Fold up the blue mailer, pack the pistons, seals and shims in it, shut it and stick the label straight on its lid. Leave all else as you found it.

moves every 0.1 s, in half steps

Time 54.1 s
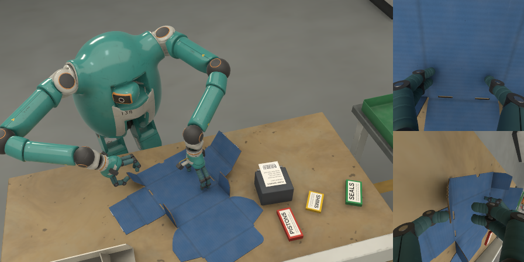C544 R422815523557577528564436544035t500477626i512529631m488529631e316760517 L484827525501600498444502583095t500558645i512449646m488443646e508748593

R566488541488500521500t500497504
R568504542483500525500t500495504
R567520540482500526500t500494503
R561532535483500525500t500495502
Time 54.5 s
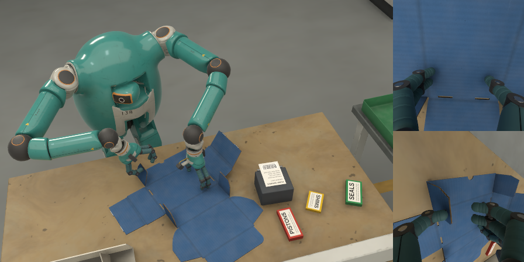C544 R434814531545587520572451549038t500473630i512529631m488529631e337762509 L484827525501600498444502583095t500558645i512449646m488443646e508748593

R551548531483500525500t500496501
R543556525483500525500
R532558517485500521500t500498500
R523546509487500518500
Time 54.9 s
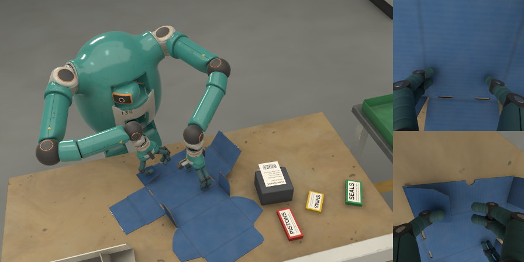C544 R444826538526596508580474555043t500469631i512529631m488529631e359767508 L484827525501600498444502583095t500558645i512449646m488443646e508748593

R517504504492500511500t500499499
R519460501494496508500t500500499e538466497
R538440497491486516500e568448504
R551442487487478522500e590446511
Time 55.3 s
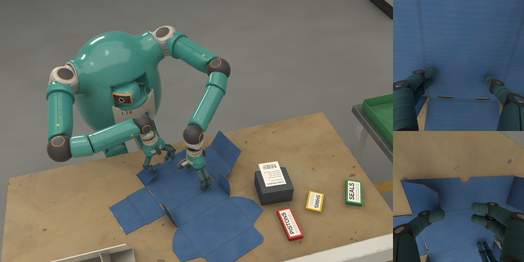C544 R449821539516599502579486560044t500468630i512529631m488529631e371762508 L484827525501600498444502583095t500558645i512449646m488443646e508748593

R510466454492484511500t500501500
R451496417500498497500
R417510398506506487500
R412514402508508486500
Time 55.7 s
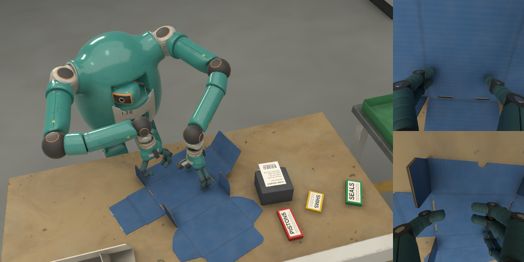C544 R443817524515599501576488564043t500469630i512529631m488529631e361758507 L484827525501600498444502582095t500558645i512449646m488443646e508748593

R417516406505508486500
R419516407505508489500
R420520405505508493500
R424522406502508497500e428488516
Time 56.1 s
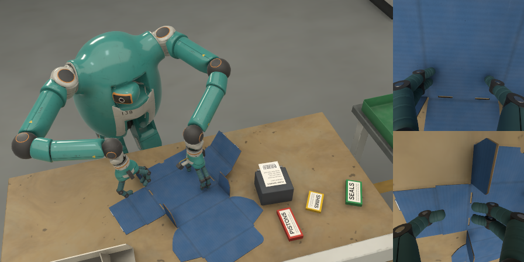C544 R425820504524597503578479559043t500469630i512529631m488529631e337758508 L484827525501600498444502582095t500558645i512449646m488443646e508748593

R440522414498506503500e462488510
R455524425495504511500
R468530441494502515500
R478534455495502514500
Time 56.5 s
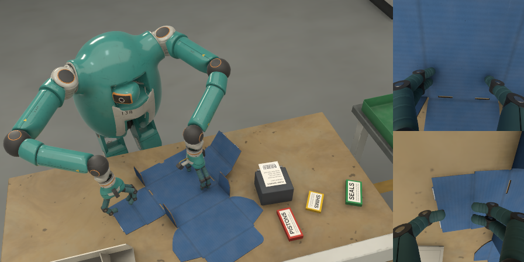C544 R413825489518598500581485557043t500469630i512529631m488529631e332757510 L484827525501600498444502582095t500558645i512449646m488443646e508748593

R488534468496502512500
R493534478
R498532489498500503500
R500526493
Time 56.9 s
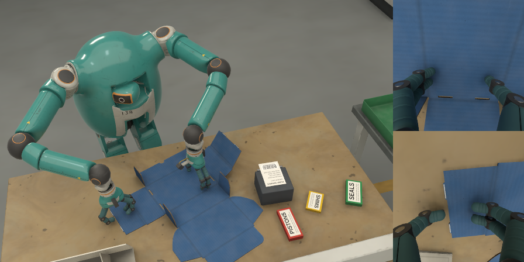C544 R411832484513599498582491556043t500469630i512529631m488529631e334759509 L484827525501600498444502583095t500558645i512449646m488443646e508748593

R502516497
hold
R500508497
hold
R501508498
R508506503i500500501 L501530498
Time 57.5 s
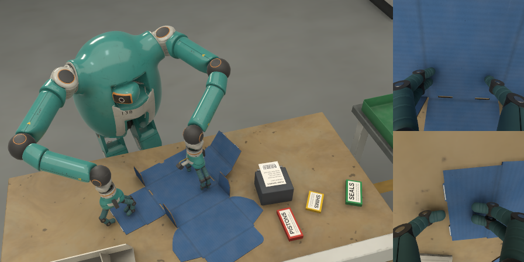C544 R411833484513599497582491556042t500470629i512529630m488529631e335760509 L484827525501600498444502582095t500558645i512449646m488443646e508748592

R516506509
R516506509 L501530498
R509506504503500500500t500501500
R506502502509500491500i500502501 L501530498
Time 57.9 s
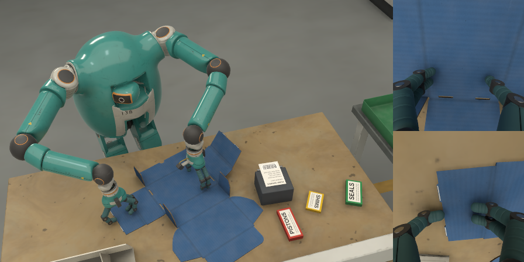C544 R413833485512599497582491556044t500468630i512528630m488529631e336760509 L484827525501600498444502582095t500559645i512450646m488444647e508748592

R506498502515500481500
R504494501517500475500
R504492501519500472500t500504500
R503490500518500474500t500505500i500499500
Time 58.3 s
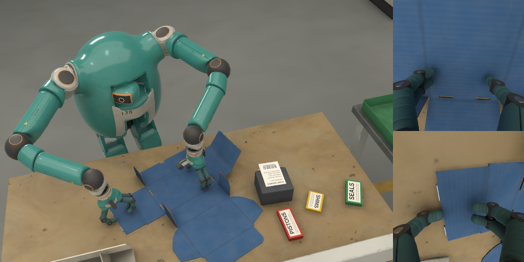C544 R413831485528596508580472554046t500467630i512530631m488529631e330761511 L484827525501600498444502582095t500559645i512450646m488444647e508748592

R503490500517500475500t500506499
R503488500517500475500
R504488501520500475500t500507498
R504486501519500477500t500508498
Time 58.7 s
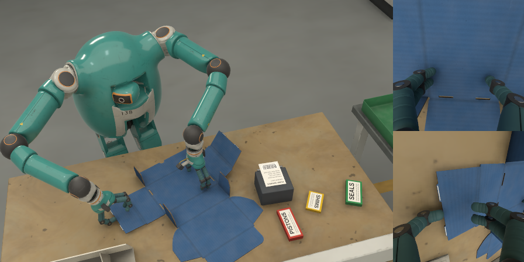C544 R412828485544588519573453549045t500467631i512529631m488529631e325764513 L484827525501600498444502583095t500560645i512450646m488444647e508748592

R506482502518500474500
R509478504523498467500t500508498e483516510
R513472506527498461500t500508498
R519464511527500461500
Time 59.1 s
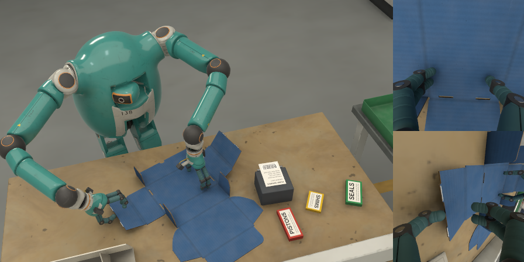C544 R412823485559575529562434542042t500470629i512529631m488529631e321767515 L484827525501600498444502582095t500560645i512450646m488444647e508748592

R527460517524500466500
R542468527515498481500
R554476535504498498500t500500503
R556470539492500514500t500496504
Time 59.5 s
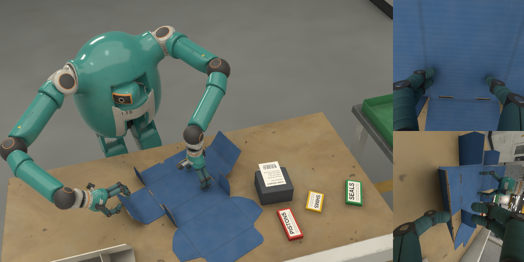C544 R419813489571559537549420534033t500479625i512529631m488529631e322769515 L484827525501600498444502582095t500560645i512450646m488444647e508748592

R554460538484500526500t500493506
R554446531481500528500t500494503e532436478
R556452532482502526500t500496502
R559460534484502523500t500497501
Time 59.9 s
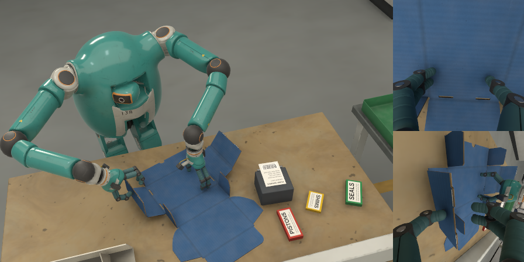C544 R430804497558577528564436543042t500470631i512529631m488529631e328758511 L484827525501600498443502582095t500560645i512450646m488444647e508748592

R561470538487500522500
R563478539487500522500
R564486537486500520500
R553490529489500516500t500500499
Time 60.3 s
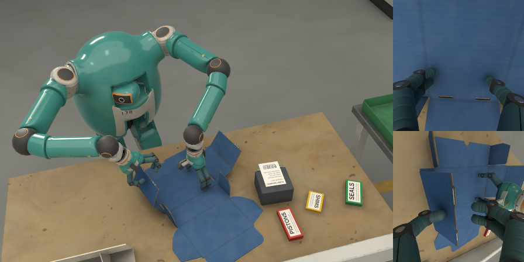C544 R443798506544588519573452549043t500468631i512529631m488529631e344752507 L484827525501600498443502582095t500560645i512450646m488444647e508748592

R535490520491500513500t500501499e551476494
R512478504491500516500
R496464492490500518500t500501499
R489456485487502518500t500501499
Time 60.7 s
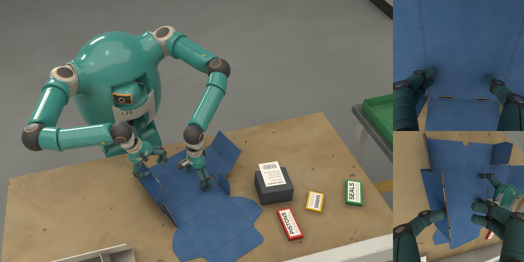C544 R446793508534593512578465553043t500469630i512529631m488529631e352746506 L484827525501600498443502582095t500560645i512450646m488444647e508748592

R487460484486500520500t500502499i500495500m500496500 L500526500
R492478473487500515500t500501500m500495500 L500514500t500496500i500495500
R496502456488500511500i500495500m500495500 L502500501t500498500i500493500
R485528431487502508500i500495500m500495500 L503486500t500500501i500493500
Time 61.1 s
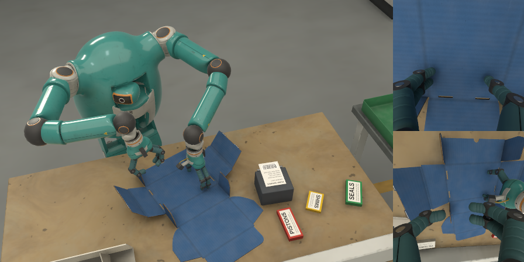C544 R444788502523597502581480555037t500470629i512524631m488525631e356740506 L484827525501600499443501582094t500557645i512448646m488443647e508748592

R474542411483502507500i500498500m500498500 L500474497499500504500t500495500i500506500m500504500
R483552405480502508500t500505499i500497499m500497499 L485474494489502516500t500494500i500506500m500511500
R512556413480502508500t500504500i500498500m500497500e532516500 L471482489475502532500
R555564438483502507500t500506500e571520503 L464496485462502544500t500497500i500504500m500505500e552530558
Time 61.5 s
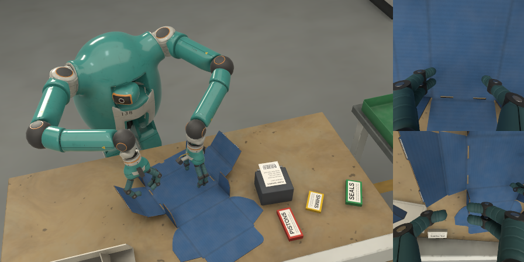C544 R441798483517598489582492556031t500473629i512521630m488521630e359743506 L480822523489599490444502583085t500552645i512450646m488451647e513748597

R583566465485500504500t500505500i500499500 L460506480455504551500m500503500e550550564
R577572483489500505500t500501500i500499500 L467522482464502541500
R555574492493500503500t500505498i500495498m500495498 L473536486479500527500t500497500
R531570495494500501500t500502500i500499500m500500501 L481540492490500515500t500499500i500502500
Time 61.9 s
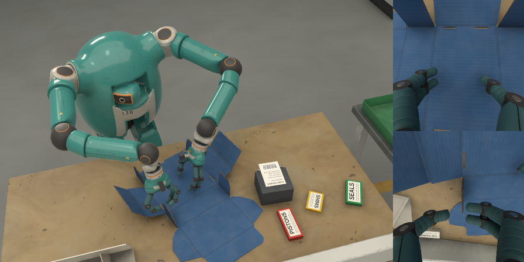C544 R456812478514597482583499556025t500477629i512519630m488519630e376750509 L473825519462586466444507582080t500551645i512453646m488453647e520758606

R517558497t500503499i500498499m500498499 L489534495t500495500i500505500m500504500
R509546501t500500501i500502501m500502501 L496524499t500499500i500501500m500501500
R503538500 Lt500493500i500503500m500504500
R502524497
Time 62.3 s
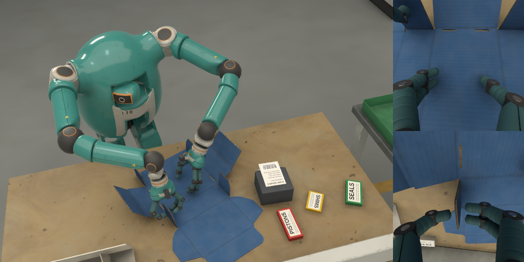C544 R458822477514597480583500556022t500479629i512519630m488519630e379755510 L472827518459584464444508582078t500550645i512456646m488453646e520761607

L497522500t500495501i500501500m500503500
R501502498 Li500499501
Lt500496501m500502501
Li500498500
Lt500497501
R500502497
